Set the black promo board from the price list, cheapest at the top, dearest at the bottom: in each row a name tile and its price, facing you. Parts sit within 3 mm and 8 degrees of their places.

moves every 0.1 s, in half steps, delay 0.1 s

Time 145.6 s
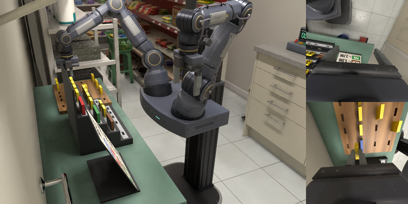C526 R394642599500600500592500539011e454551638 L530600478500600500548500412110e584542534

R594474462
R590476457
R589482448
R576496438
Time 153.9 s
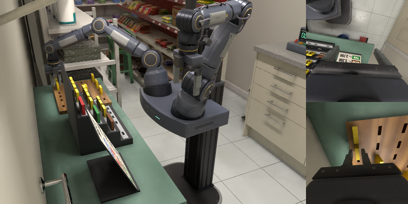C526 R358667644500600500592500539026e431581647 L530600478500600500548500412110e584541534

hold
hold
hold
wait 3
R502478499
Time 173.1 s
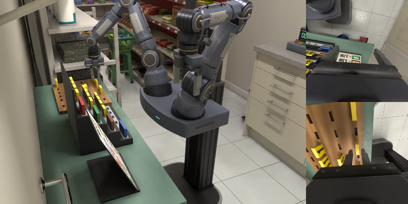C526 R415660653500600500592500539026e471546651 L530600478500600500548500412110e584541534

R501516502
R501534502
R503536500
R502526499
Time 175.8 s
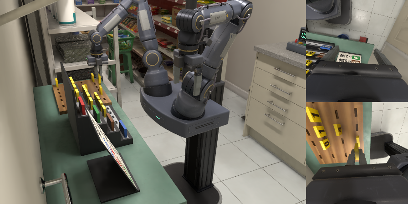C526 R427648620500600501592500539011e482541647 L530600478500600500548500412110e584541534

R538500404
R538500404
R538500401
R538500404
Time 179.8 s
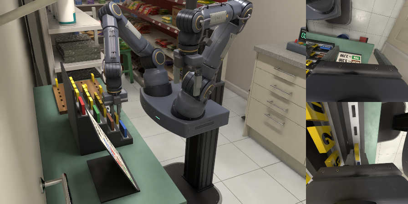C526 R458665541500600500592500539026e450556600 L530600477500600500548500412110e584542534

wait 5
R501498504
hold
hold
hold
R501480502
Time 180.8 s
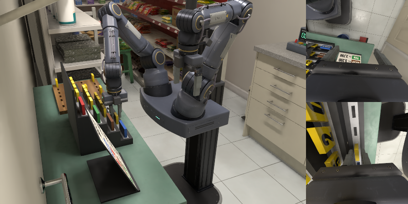C526 R458665542500600500592500539026e450556601 L530600477500600500548500412110e584542534

R499462506
R491452522
R484454542
R473464571
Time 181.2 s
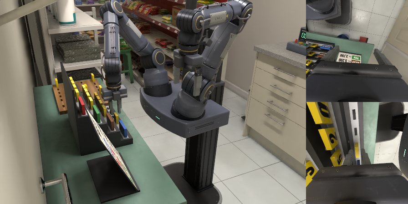C526 R457659543500600500592500539026e452553606 L530600477500600500548500412110e584541534

R465480589
R460486600
R459488601
R459490599
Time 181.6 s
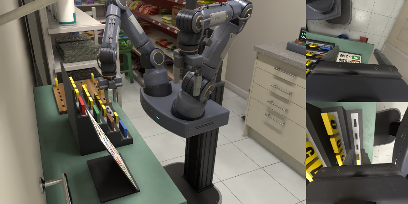C526 R449653561500600500592500539026e457548624 L530600478500600500548500412110e584541534

R459490599
R456494598
R455498597
R450502593
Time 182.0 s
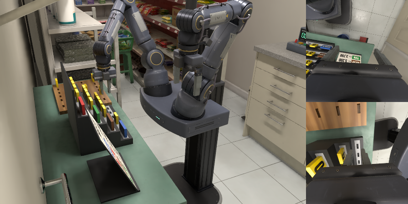C526 R440651583500600500592500539026e466544639 L530600478500600500548500412110e584541534

R443506591
R439508589
R435508587
R434508585
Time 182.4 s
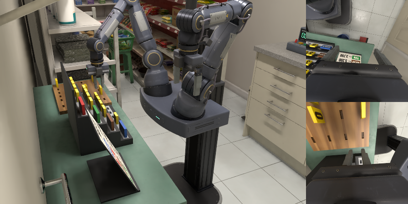C526 R428653603500600500592500539026e471544645 L530600478500600500548500412110e584541534

R434508582
R433508584
R436508581
R443510573
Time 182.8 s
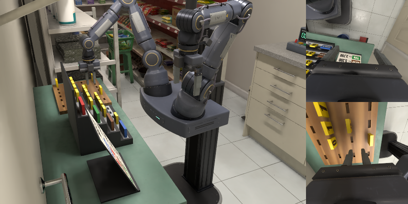C526 R413655621501600500592500539026e467546648 L530600478500600500548500412110e584542534

R455512559
R474518535e478518514
R491522512
R500516500
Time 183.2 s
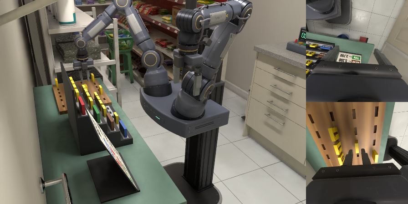C526 R403658634501600500592500539026e461551651 L530600478500600500548500412110e584542534

hold
hold
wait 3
R502498499
hold
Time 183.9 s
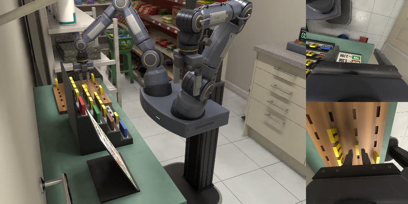C526 R403660634500600500592500539026e460551651 L530600478500600500548500412110e584542534

hold
R503516500
R503532500
R502534499
R500528500
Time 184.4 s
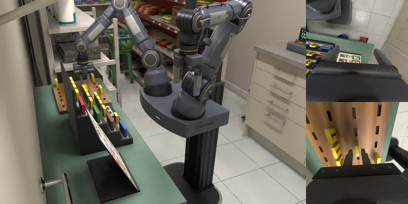C526 R403663634500600500592500539026e459553651 L530600478500600500548500412110e584542534

R502514499
R503502500
hold
R501498502500500500474
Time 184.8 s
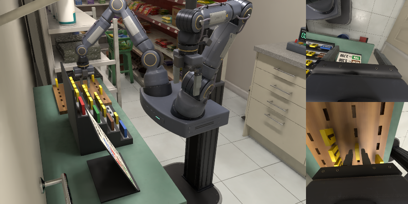C526 R403667634500600500592500539026e456554651 L530600478500600500548500412110e584542534

hold
hold
hold
hold
hold
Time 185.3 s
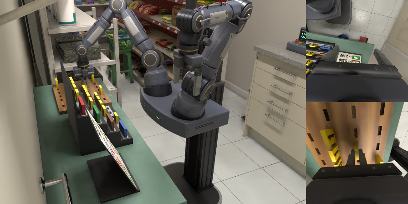C526 R403667634500600500592500539011e456554651 L530600478500600500548500412110e584542534

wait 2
R502480499
R502456499
R503428498
R510414490
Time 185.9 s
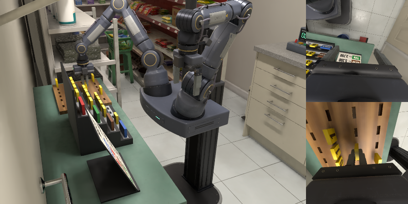C526 R403661634500600500592500539011e461551651 L530600478500600500548500412110e584542534

R529430468
R548460444
R560484427
R568496418
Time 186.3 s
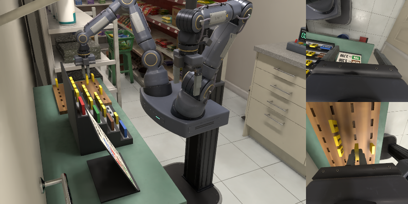C526 R408649627500600500592500539011e469546649 L530600478500600500548500412110e584542534

R570500414
R570500414
R571498411
R568498411
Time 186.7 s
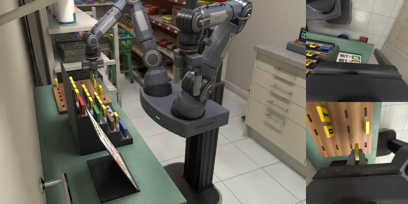C526 R423648608500600501592500539011e473543646 L530600478500600500548500412110e584542534

R562502410
R558506408
R555512403
R548514401
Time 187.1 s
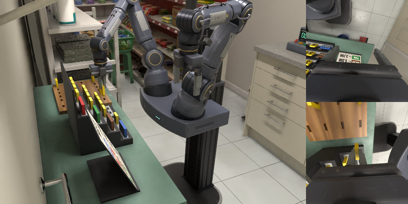C526 R439649585500600501592500539011e467544639 L530600478500600500548500412110e584542534

R545516401
R544518402e447522430
R538518411e454522429
R532518426e468520434
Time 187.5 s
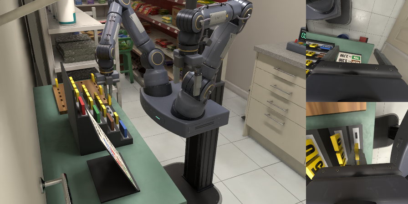C526 R447653566500600501592500539011e458547628 L530600478500600500548500412110e584542534

R519522456
R510526483
R503516498
R501504502
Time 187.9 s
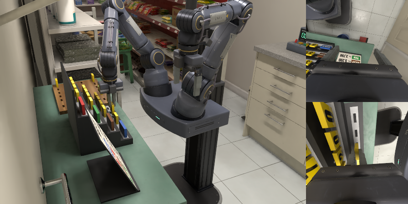C526 R452658555500600501592500539011e452551617 L530600477500600500548500412110e584542534

hold
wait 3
R500498503
R501498504
hold
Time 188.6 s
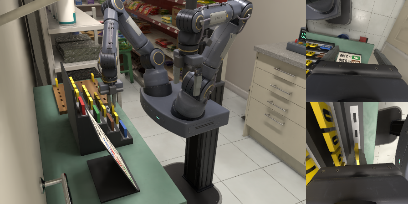C526 R452658555500600500592500539011e452551617 L530600477500600500548500412110e584541534

hold
hold
R501508502
R503518500
R503522500
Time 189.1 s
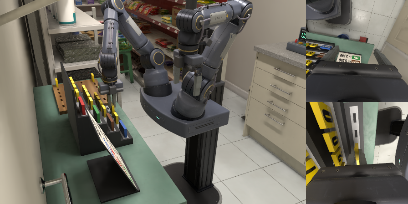C526 R452660555500600500592500539011e451552615 L530600478500600500548500412110e584542534

R501520502
R501518502
R501516502
R501508502
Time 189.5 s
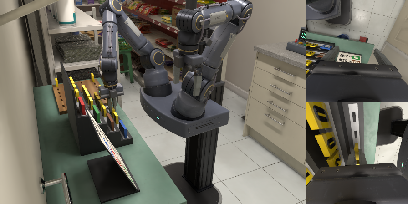C526 R452664555500600500592500539011e450553613 L530600478500600500548500412110e584541534

hold
hold
R501504502500500500515
hold
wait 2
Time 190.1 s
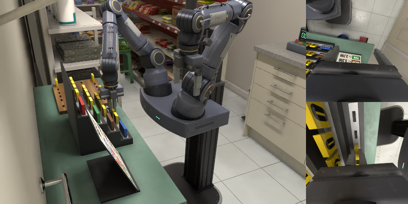C526 R452664555500600500592500539011e450553613 L530600478500600500548500412110e584541534

hold
hold
hold
hold
R501480502
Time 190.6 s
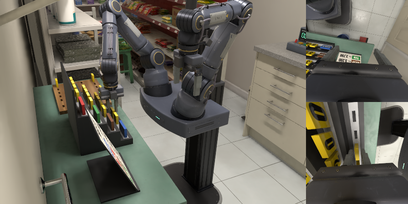C526 R452665555500600500592500539026e449554613 L530600477500600500548500412110e584542534

R499460506
R491454527
R480458550
R469474579
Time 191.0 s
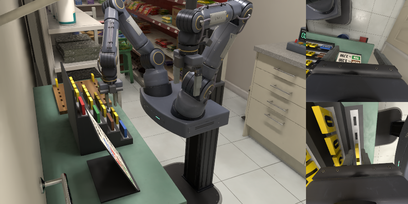C526 R451657559500600500592500539026e453551618 L530600477500600500548500412110e584541534

R461490595
R456498604
R452500602
R442500596
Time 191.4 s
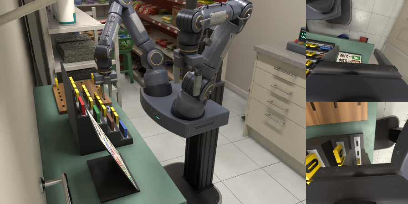C526 R442655579500600500592500539026e460547634 L530600478500600500548500412110e584541534

R432500589
R420500573
R412500562
R405502557
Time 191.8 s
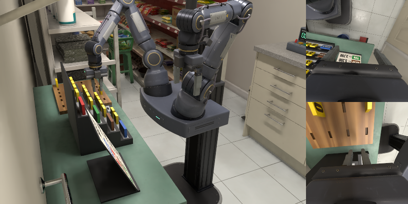C526 R423655599500600500592500539026e463547644 L530600478500600500548500412110e584542534

R401502552
R400500550
R403500548
R413504544
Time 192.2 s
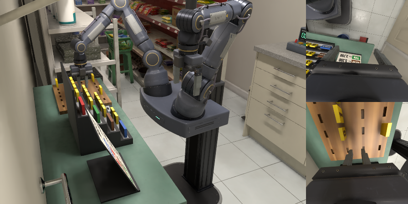C526 R401656610501600500592500539026e455553645 L530600478500600500548500412110e584542534

R429508536e463532511
R460514520
R485522506
R498516501
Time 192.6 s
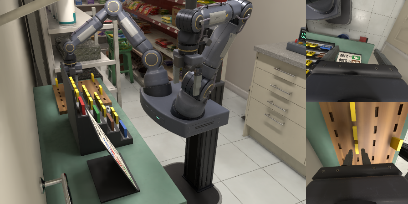C526 R391658615501600500592500539026e449558647 L530600478500600500548500412110e584541534

R502504499
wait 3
R503498500
hold
R504498499
hold
